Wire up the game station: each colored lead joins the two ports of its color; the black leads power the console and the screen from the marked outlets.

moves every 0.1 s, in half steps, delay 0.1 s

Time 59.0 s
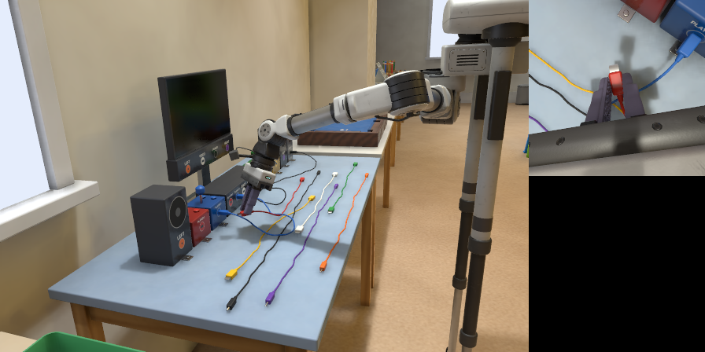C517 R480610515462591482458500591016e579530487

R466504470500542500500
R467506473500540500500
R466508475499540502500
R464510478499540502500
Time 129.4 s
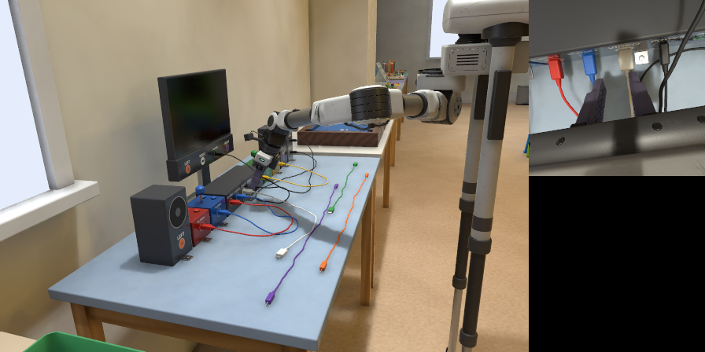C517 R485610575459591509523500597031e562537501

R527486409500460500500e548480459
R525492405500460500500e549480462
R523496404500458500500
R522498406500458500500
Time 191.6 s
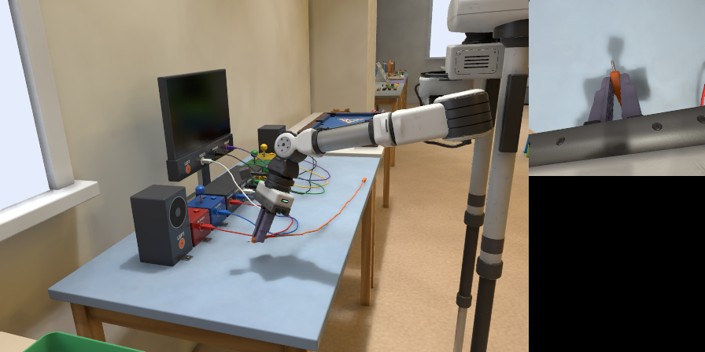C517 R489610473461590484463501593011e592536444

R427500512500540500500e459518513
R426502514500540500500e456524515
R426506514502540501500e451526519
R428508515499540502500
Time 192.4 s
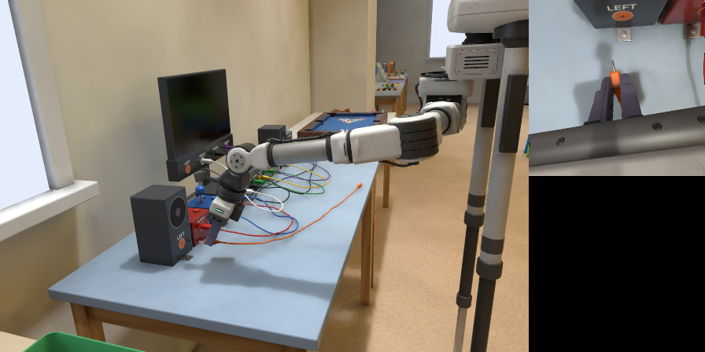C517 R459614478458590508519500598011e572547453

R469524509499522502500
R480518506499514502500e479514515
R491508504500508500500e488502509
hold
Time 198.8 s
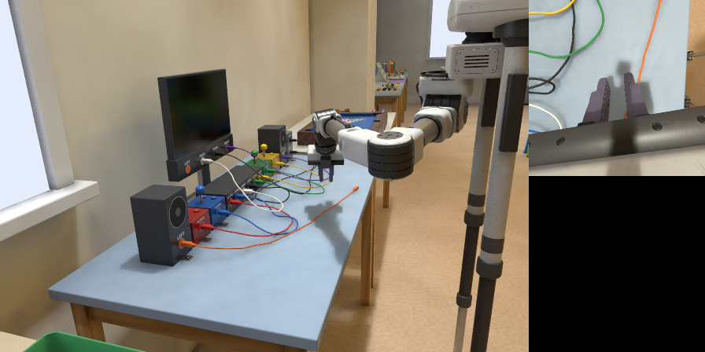C517 R546606573507590542599500483020e563558459

R580508576500534500500e421418573
R581514575500534500500e420418582
R574522568500532500500
R564532560501528498500
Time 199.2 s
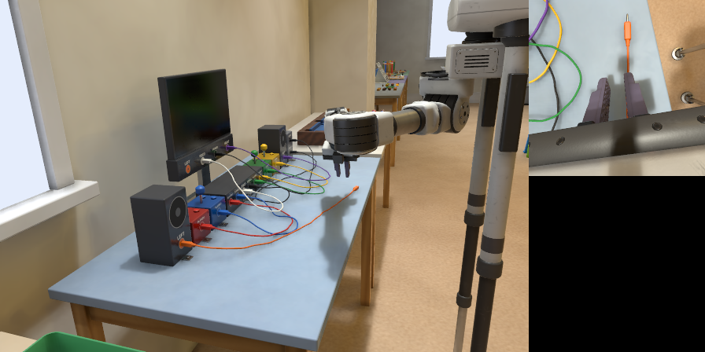C517 R563609589517591539591500459020e548548475

R546532544501522498500
R529526529500516500500
R516518517500510500500
hold
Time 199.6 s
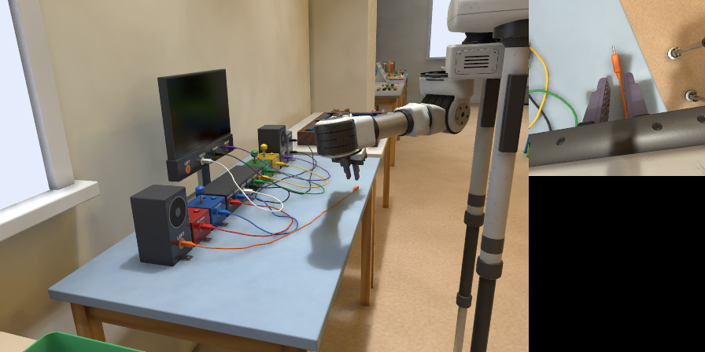C517 R572615598523591536584500446020e539553488

R502502501
hold
hold
R503516507
R508532514500498500500e491512518
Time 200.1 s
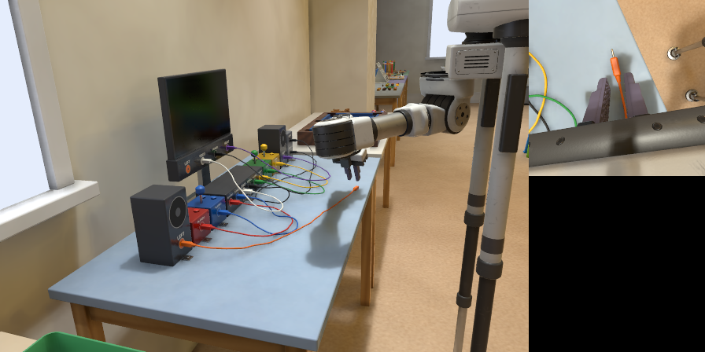C517 R572615598523590536584500446020e538554490

R512542519
R510540518
R510534515
R505526510
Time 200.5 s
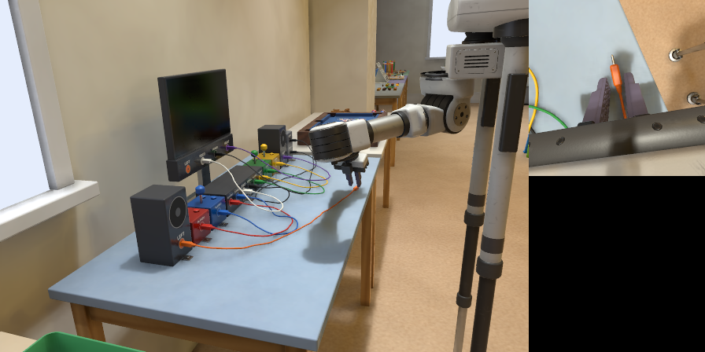C517 R574623601523590536584500446020e536558494

R503516507
hold
R500500500
R500500500500498500480
hold
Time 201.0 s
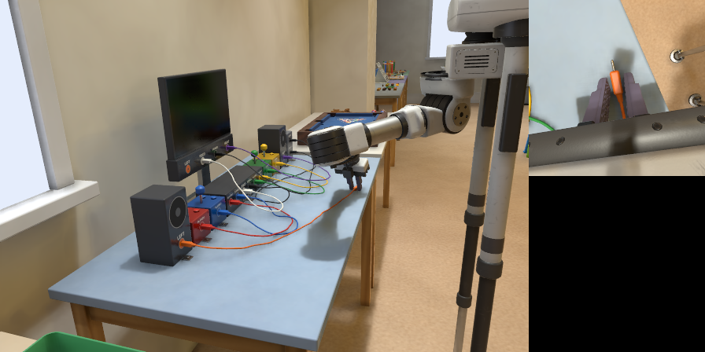C517 R575626603523590536584500446020e536560496

hold
hold
R498498499
R497482498500498500500
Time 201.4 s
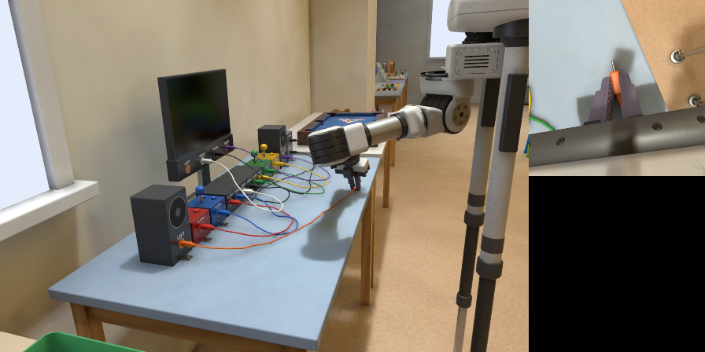C517 R575626603523590536585500447011e536560496

R492462498500494500500
R485440493500486500500e504464479
R474428489500476500500e508454467
R453422477500468500500
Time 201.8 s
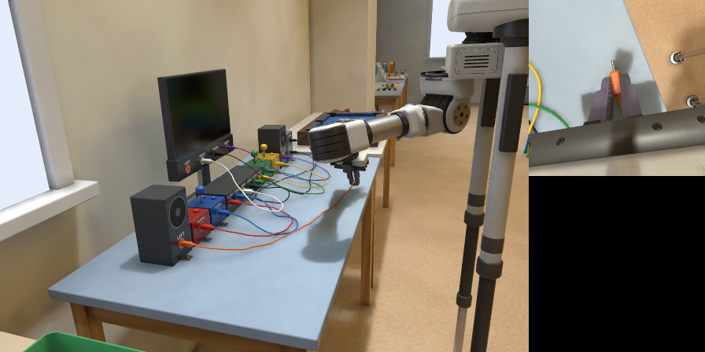C517 R574619602521590537587500451011e536556494

R435426465500464500500
R417438455500462500500
R408456451500462500500
R403470448500462500500e545482436
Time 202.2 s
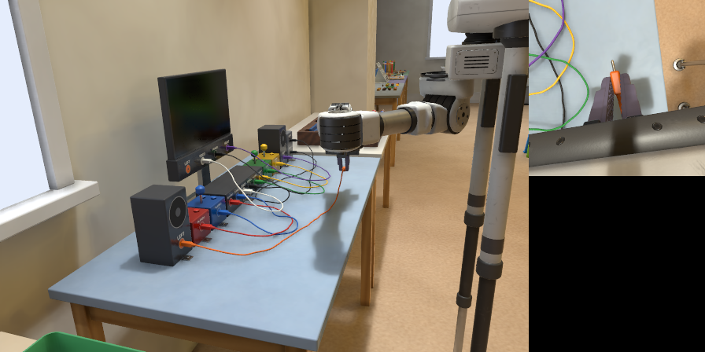C517 R561604595511590541597500474011e542548482

R400478444500462500500e546482444
R399480443499462502500e542486450
R400480444500462500500e539490456
R400478444500460500500e533486464
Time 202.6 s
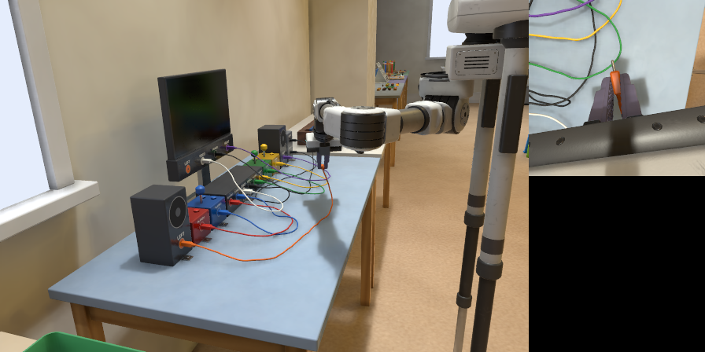C517 R541599584499590543600500501011e552545470

R401480443499460502500e529486471
R400480444499462502500e521488480
R400480444500462500500e516484489
R400480444500462500500e512482491
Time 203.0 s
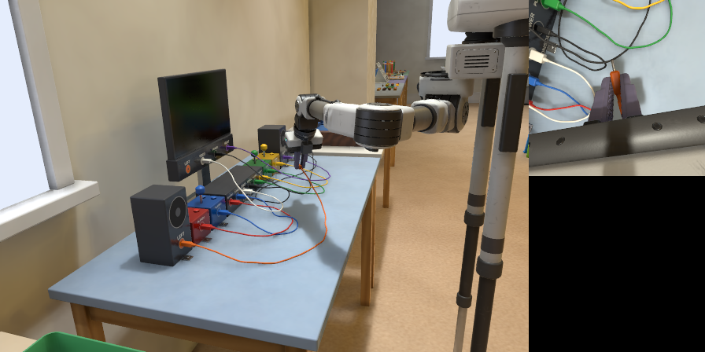C517 R520594572488591541596500529011e558543464

R400482444499462502500
R399478446499462502500
R399482446500460500500
R396484456500460500500e486482515
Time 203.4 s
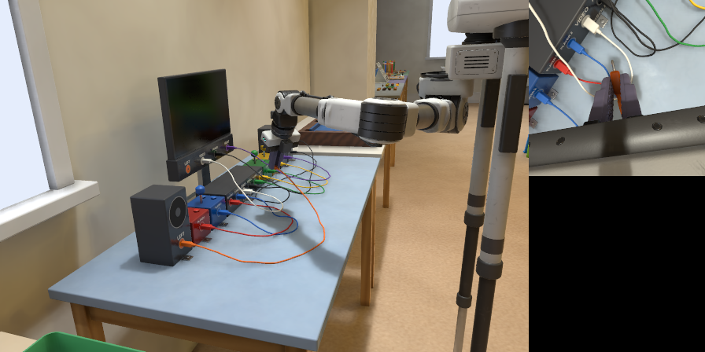C517 R499590561477591536584500554011e559540463

R391488467499462502500e475482527
R388492481499462502500e461486542
R386500494499462502500e451494554
R387506509501462503500e446494566
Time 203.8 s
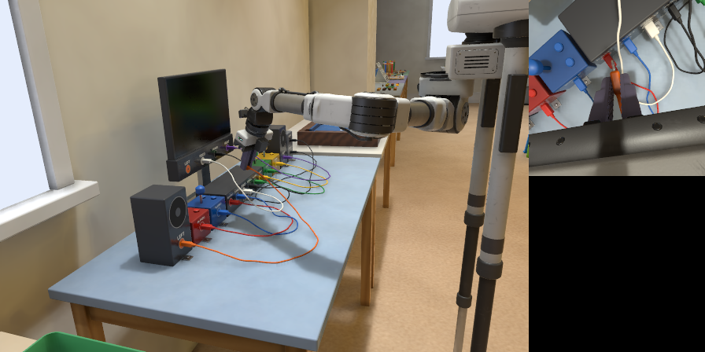C517 R477588553469591528566500575011e554537468

R391510523501462503500e441498579
R401510529499464502500e447502580
R417510529499470502500e453502577
R439510524500478500500
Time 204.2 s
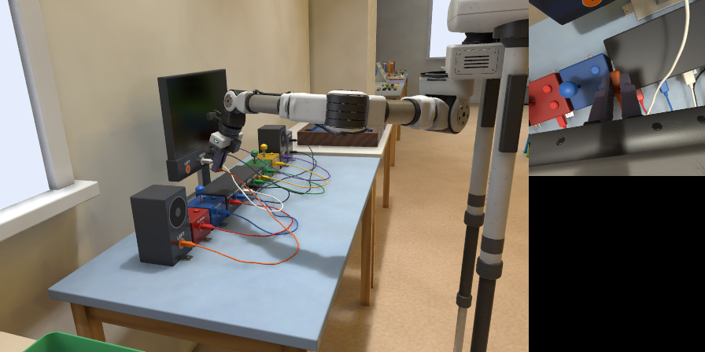C517 R455589556462591518544500590011e542537484

R459506517502486501500
R480504509
R493502503499498502500
hold
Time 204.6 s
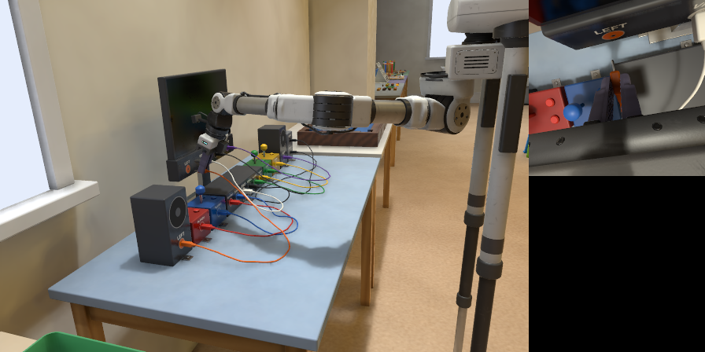C517 R445591559460591514533500594011e537538493

hold
hold
hold
R489498510
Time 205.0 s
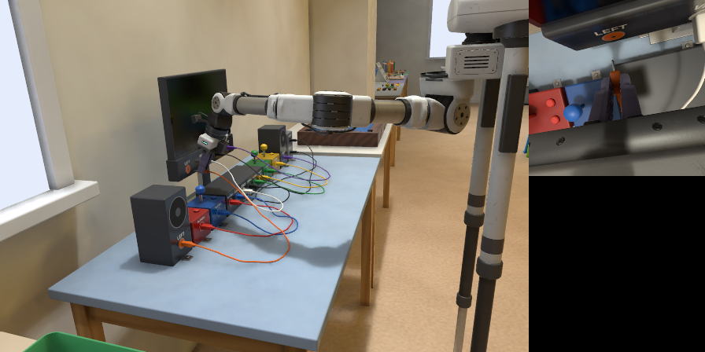C517 R445591559460590514533500594011e537538493

R481496519
R478498522
R477498514
R481498507
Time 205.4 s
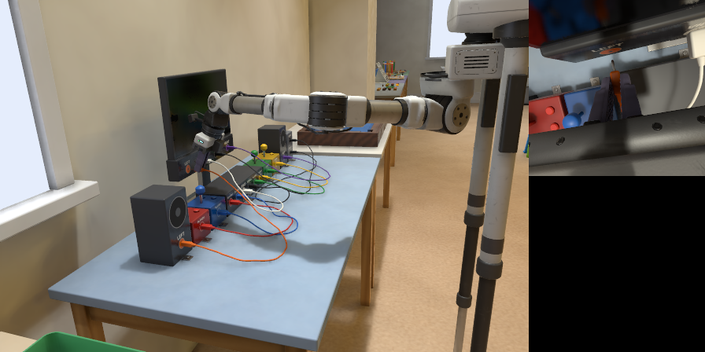C517 R441591563460591514533500594011e535538497

R484498507
R485500505
R484500507502500501500
R481498507502500504500
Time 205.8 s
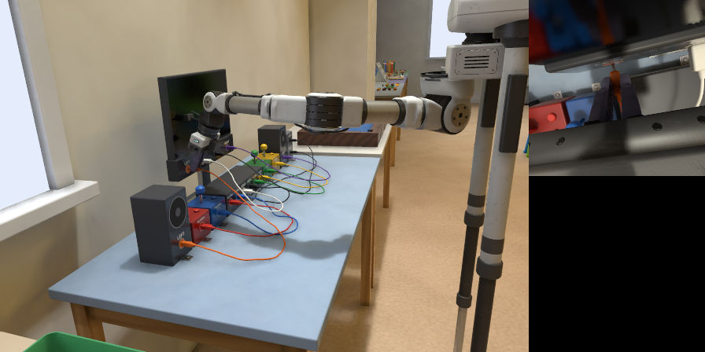C517 R438591564460591514533500594011e534539501

R479498508e494498517
R476498509e495496520
R476498509501500505500
hold
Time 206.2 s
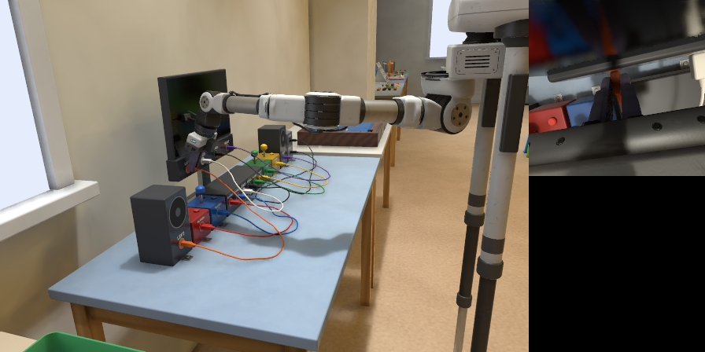C517 R436591564461591514533500594011e533539505

hold
R485498505501500505500
R492500502
R497500501501500503500
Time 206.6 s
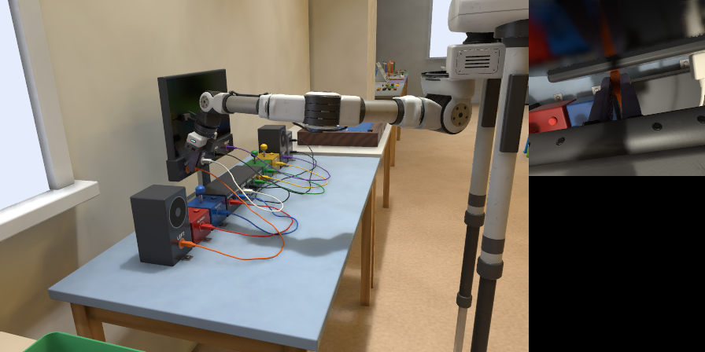C517 R436591564461591513533500594011e533539505

R503500499
R503500499
hold
R503498499
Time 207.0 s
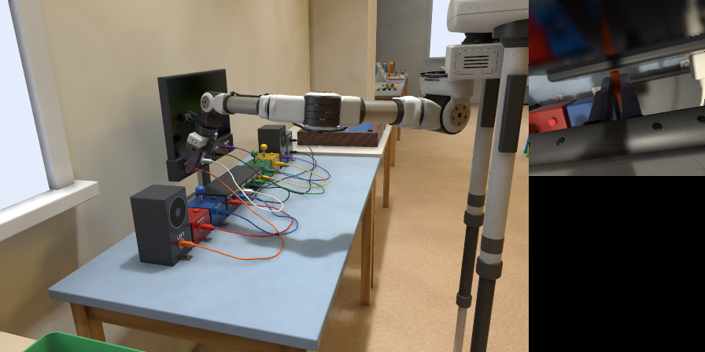C517 R436591564460590514533500594011e533539504

hold
R503498499500500500512
hold
hold
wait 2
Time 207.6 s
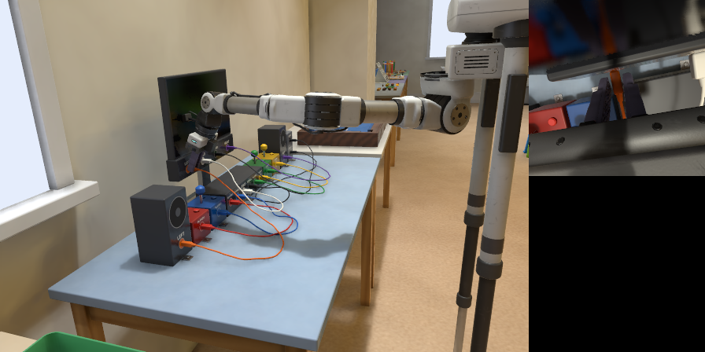C517 R437590564460590514533500594023e533539503

hold
R503500499
R512490496
R524480491
R540472484
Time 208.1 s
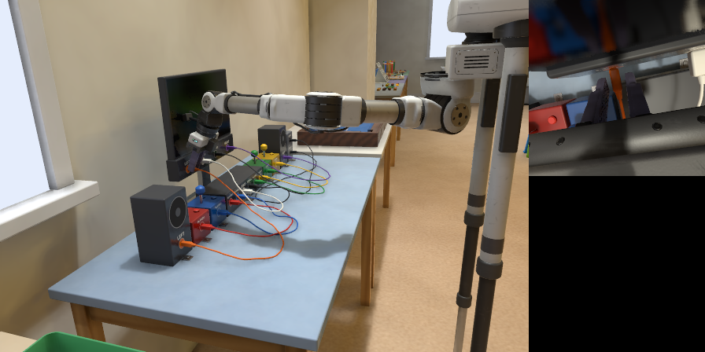C517 R438590564460590514533500594023e534539502

R556472480501500498522e525472447
R575476473e533470434
R587484468e544472424
R595496466
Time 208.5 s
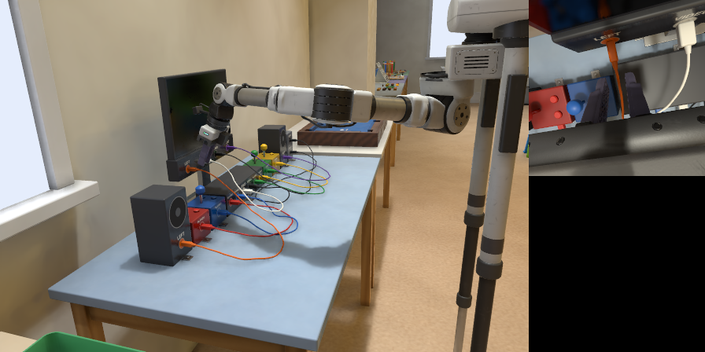C517 R449584560460590514533500595025e539533491

R598504466
R595500466498500499500e554484430
R592490467e552478441
R579480473e548478452
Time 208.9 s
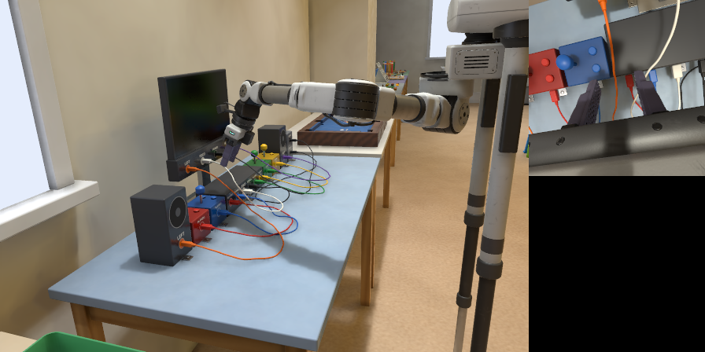C517 R468583553459590514533500595045e549530476

R562472479e541480464
R541472487e527484479
R524476491e517488487
R512488496e509492494
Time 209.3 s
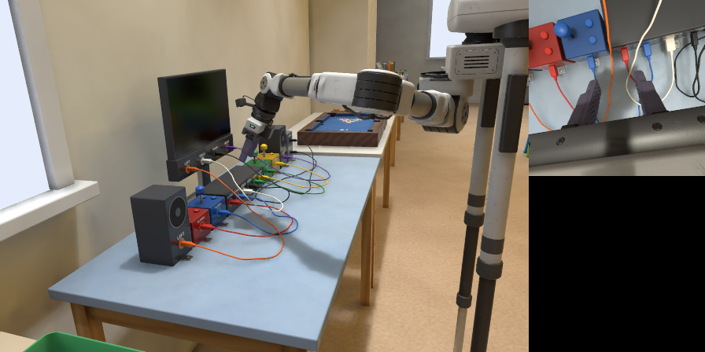C517 R482578549459590513533501595045e558526467

hold
hold
hold
hold
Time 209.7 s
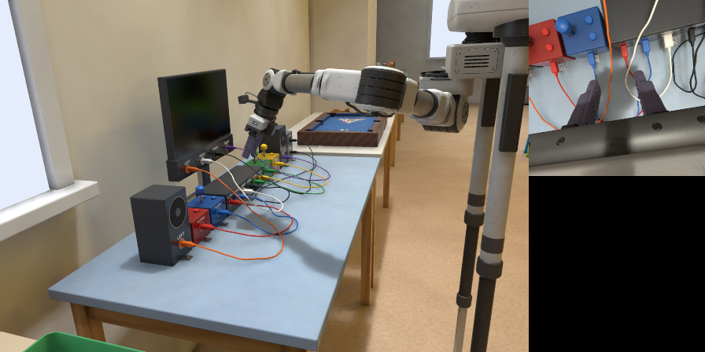C517 R483577548460590514533500595045e559525467

hold
hold
hold
hold
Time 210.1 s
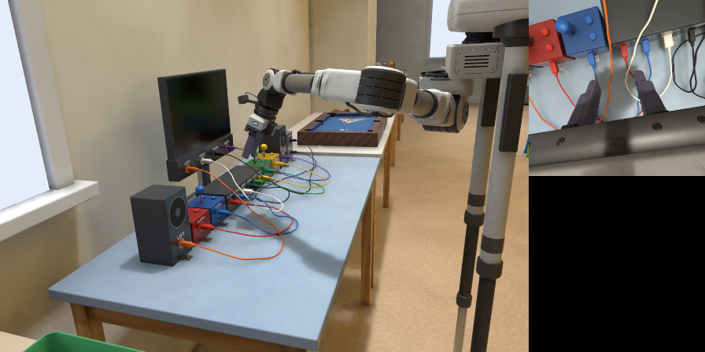C517 R483577548460591514533500595045e559525467

hold
hold
hold
hold
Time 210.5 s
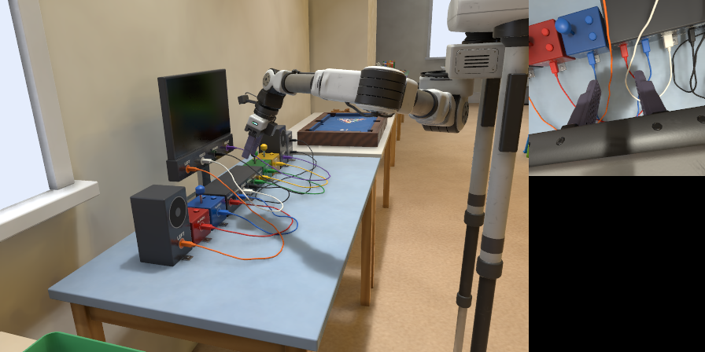C517 R483577548460591514533500595045e559525467

done
